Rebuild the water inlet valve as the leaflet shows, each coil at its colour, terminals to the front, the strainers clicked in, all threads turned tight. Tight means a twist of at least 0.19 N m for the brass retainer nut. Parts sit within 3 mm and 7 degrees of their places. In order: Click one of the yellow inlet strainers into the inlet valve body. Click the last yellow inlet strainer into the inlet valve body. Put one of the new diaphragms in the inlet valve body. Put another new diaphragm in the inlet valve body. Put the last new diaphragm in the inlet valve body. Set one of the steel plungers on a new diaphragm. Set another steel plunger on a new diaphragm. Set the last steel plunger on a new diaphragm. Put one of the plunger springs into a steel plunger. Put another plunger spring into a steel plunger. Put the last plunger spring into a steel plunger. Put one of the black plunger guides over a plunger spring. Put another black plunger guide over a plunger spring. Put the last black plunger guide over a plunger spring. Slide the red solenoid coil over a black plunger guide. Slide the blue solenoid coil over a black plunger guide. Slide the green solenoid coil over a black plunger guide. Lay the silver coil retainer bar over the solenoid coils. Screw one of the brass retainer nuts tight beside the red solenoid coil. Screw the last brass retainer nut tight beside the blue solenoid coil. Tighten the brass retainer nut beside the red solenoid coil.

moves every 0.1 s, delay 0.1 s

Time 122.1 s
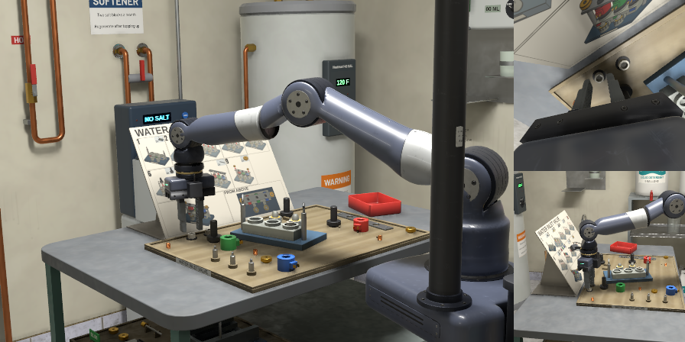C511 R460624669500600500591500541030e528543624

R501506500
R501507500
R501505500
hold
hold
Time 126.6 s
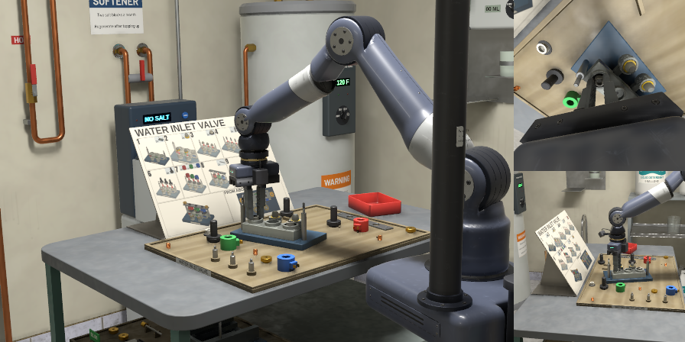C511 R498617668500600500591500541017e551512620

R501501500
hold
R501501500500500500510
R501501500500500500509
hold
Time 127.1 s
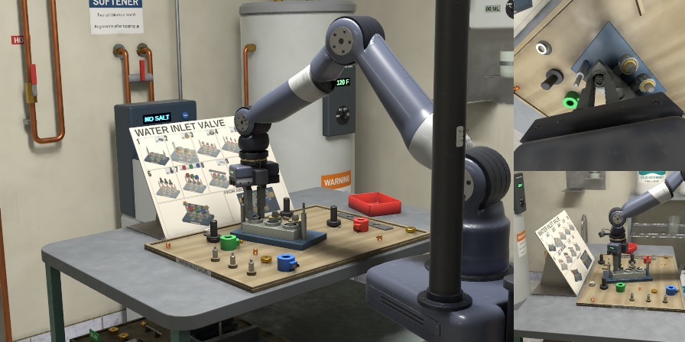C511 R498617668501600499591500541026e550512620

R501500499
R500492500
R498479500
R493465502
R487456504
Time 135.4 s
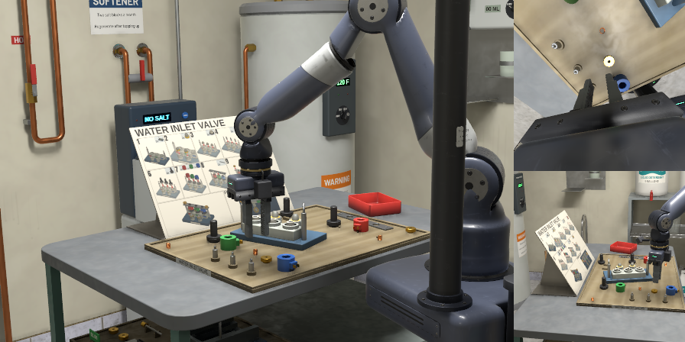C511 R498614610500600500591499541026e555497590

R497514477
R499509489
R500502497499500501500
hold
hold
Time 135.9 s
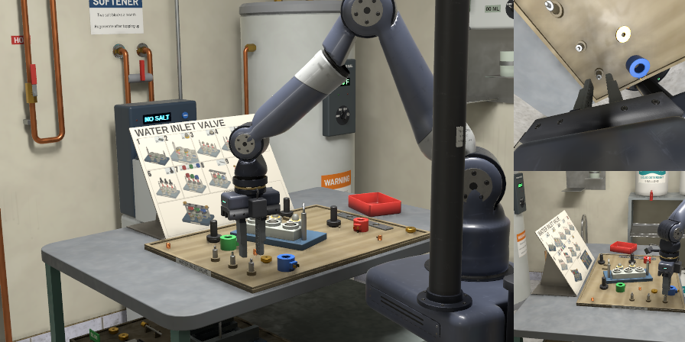C511 R496619601500600500591500541026e553498588

R501508500500500500497
R500515500
R500516500
R501511500
R502506500
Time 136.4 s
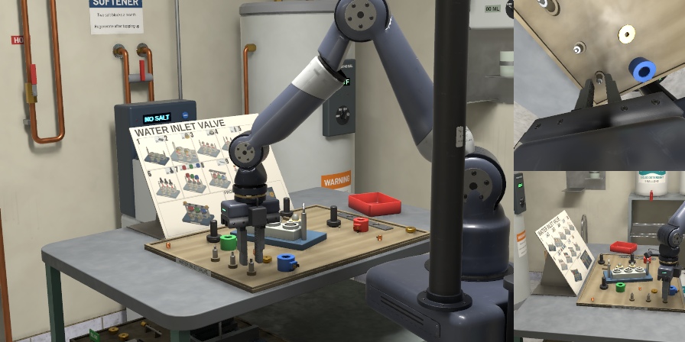C511 R496624601500600500591500541023e549501589

hold
hold
hold
R500499500500500500484
hold
hold
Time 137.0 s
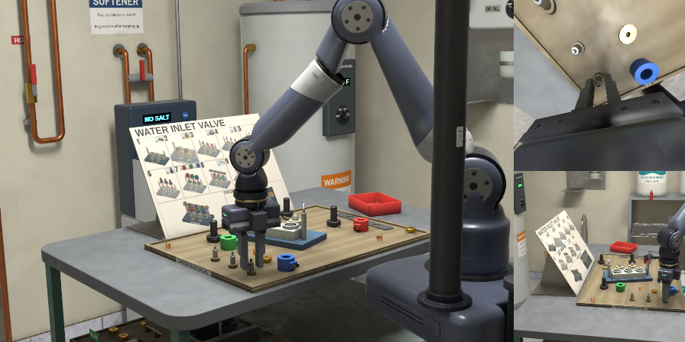C511 R496625601500600500591500541014e548501589

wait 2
R502499500500500500497
R501499500500500500497
hold
R501493502
R503482504
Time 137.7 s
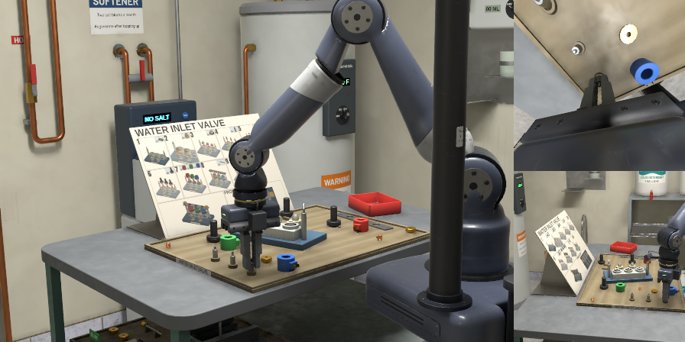C511 R496624602500600500591500541010e549501589

R507475513
R513475526
R517479537
R519483542
R519485543
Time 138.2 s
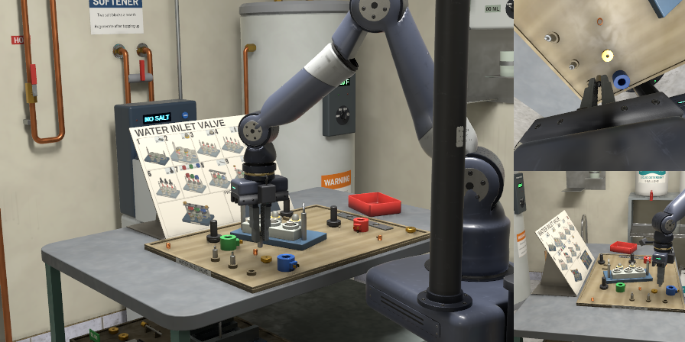C511 R503613616500600499591500541010e560495593

R519487544
R520489544
R520491544
R520493544
R520497543
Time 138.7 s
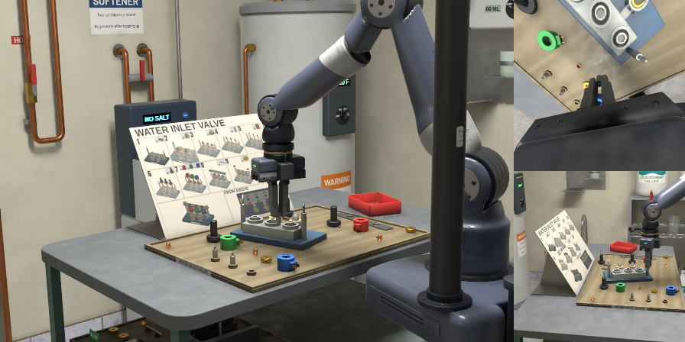C511 R513607641500600499591501541010e566495602

R517503536
R512510526
R507511515
R503505506
R502500501
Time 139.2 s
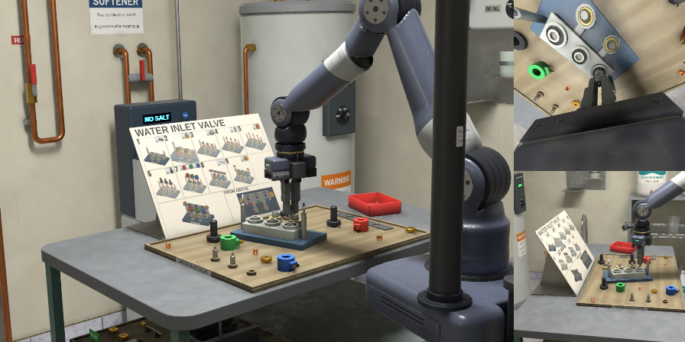C511 R519611653500600499591500541010e566497609

hold
hold
R500500500
R500502500
R501503500
R501504500
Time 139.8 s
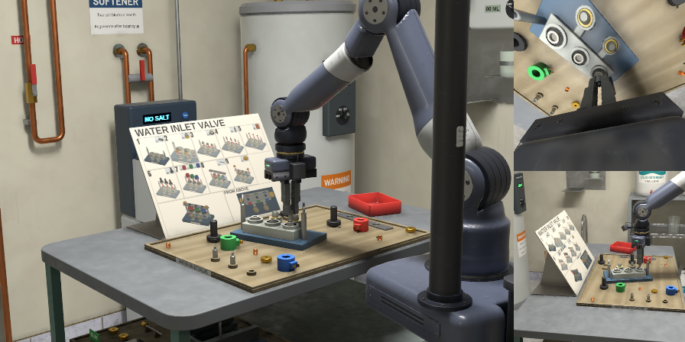C511 R519611653500600499591500541010e565498609

R501505500
R501505500
R501504500
R501504499
R501503499
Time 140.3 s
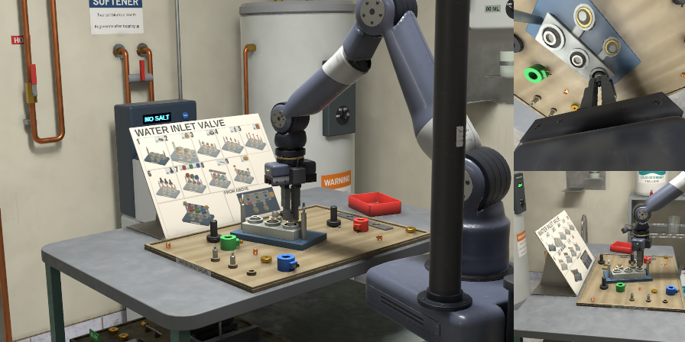C511 R519614653500600499591500541010e564499610

hold
R501501500
hold
hold
R501499500
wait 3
R501500500500500500513
hold
hold
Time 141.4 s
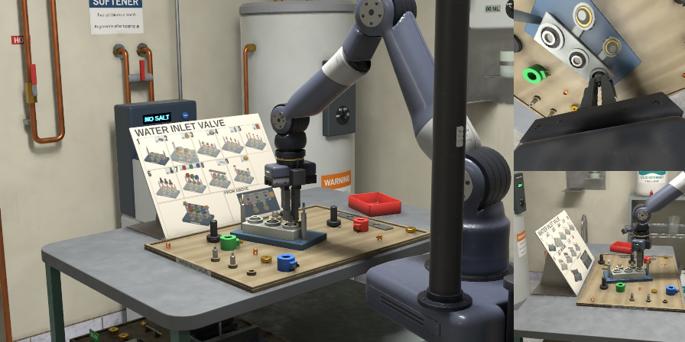C511 R519615653500600499591500541014e564499610

hold
R501495499
R501484499
R497476495
R489474484
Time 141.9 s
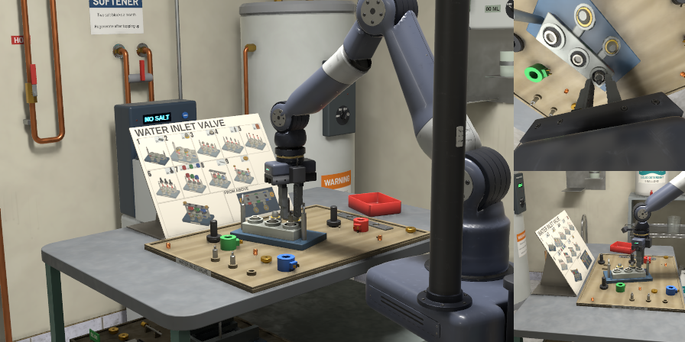C511 R518610653500600499591500541023e566497608

R480479474
R475492467
R472504464
R472510463
R472511464
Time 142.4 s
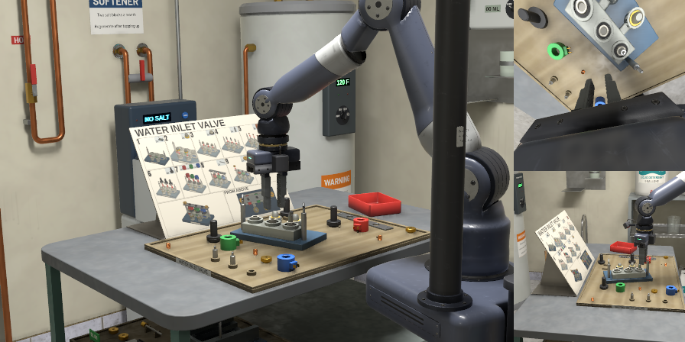C511 R505605637501600500591500541023e561496600

R472513465
R473515466
R475517467
R478518470
R483517478
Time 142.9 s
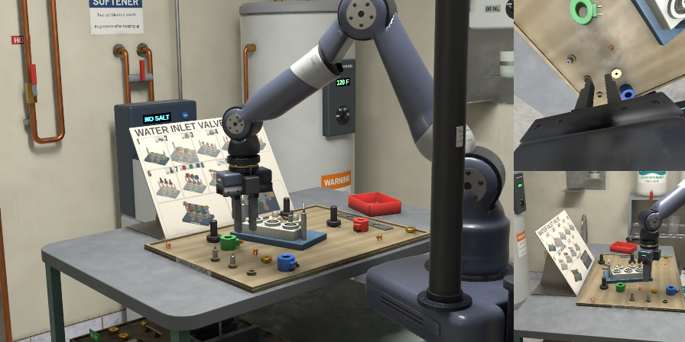C511 R490614618501600500591499541023e550501595

R490513487
R496507494
hold
R502499500
hold
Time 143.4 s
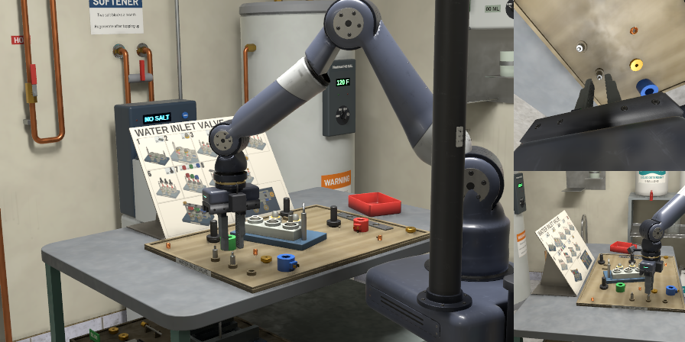C511 R486619613500600500591500541023e546504594

hold
R501507500
R501515500
R501516500
R501511500
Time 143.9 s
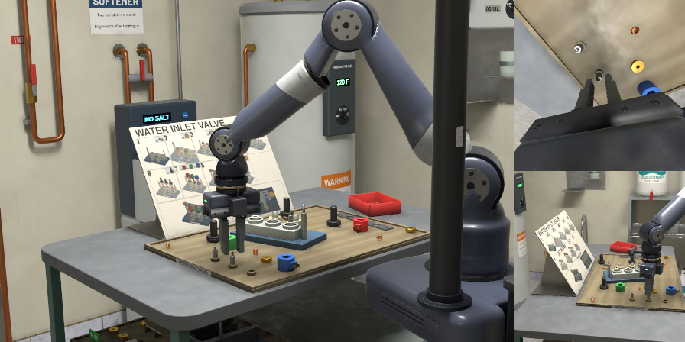C511 R486623613500600500591500541023e544506595

R501506500
hold
hold
hold
R501499500500500500484
hold
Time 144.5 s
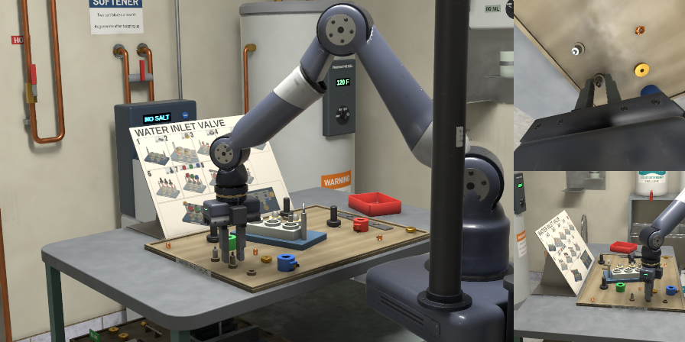C511 R486626613500600500591500541023e543506595

hold
hold
hold
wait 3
R501493501
R502482503
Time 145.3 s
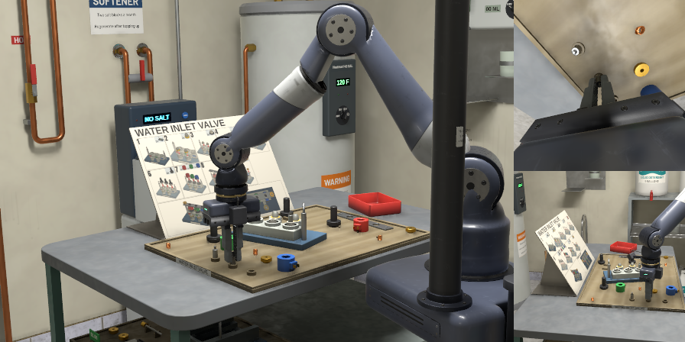C511 R486625614501600500591500541010e543506595

R504475513
R507475528
R509478539
R510482544
R511485545
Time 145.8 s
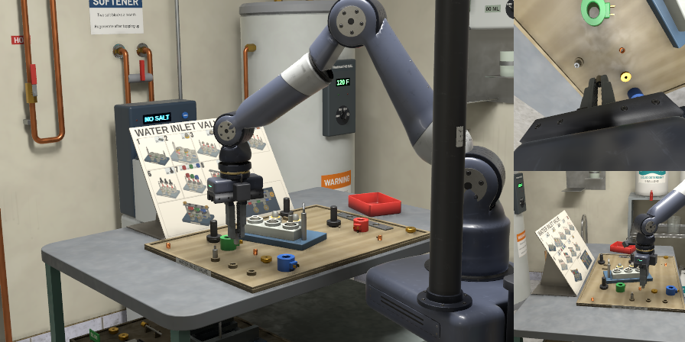C511 R489613627500600499591500541010e550502600

R511488545
R511489546
R511490546
R511493546
R511497545
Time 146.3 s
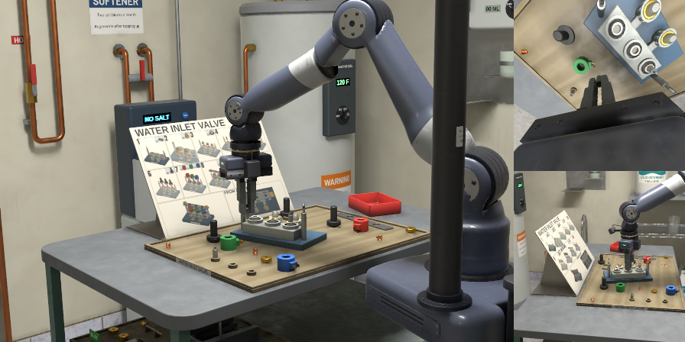C511 R495607652500600499591500541010e553505611

R510503538
R507510527
R505510516
R503505506
hold
